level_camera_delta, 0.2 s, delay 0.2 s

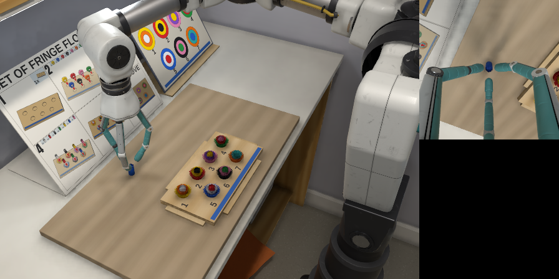R -186 689 716, 0 100 0, 88 0 -47, 24, tips 0 -18 199, 16 9 199, -16 9 200. Base. Camera 756, 0 66 75, 100 0 0

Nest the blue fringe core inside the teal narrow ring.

R500511502500500500500t500501500i500500500m500500500 B500500500
